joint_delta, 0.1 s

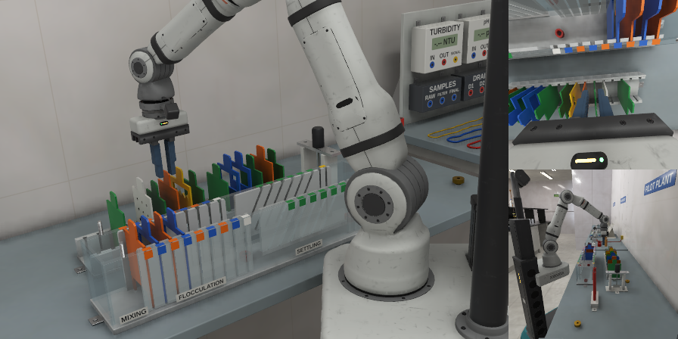R joints 25 18 106 0 57 24, 500 -204 1001, -1 1 -100, 76 65 0, 17. Torso joints 461. Base. Camera 138 931 1422, 14 -93 -35, -99 -13 -7

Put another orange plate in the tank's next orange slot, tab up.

R540545435497518462500
